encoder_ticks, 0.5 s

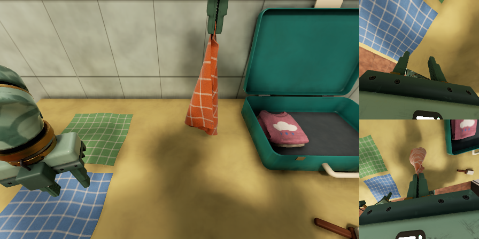R joints 154 8 -114 67 -87 120 13, 523 -62 1199, 12 -4 -99, -6 -100 4, 2. L joints 141 58 -119 141 -103 94 -113, 354 225 944, 0 0 -100, 33 -94 0, 46. Torso joints 223. Base. Head 0 42. Camera 201 0 1263, 74 0 -67, 0 -100 0
3806,2142,748,2805,1064,3412,2193,2,3656,2711,695,3653,881,3112,767,46,223,0,0,2048,2049,2526

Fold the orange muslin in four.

3800,2149,748,2794,1077,3421,2346,2,3656,2711,695,3653,881,3112,767,46,223,0,0,2048,2049,2527
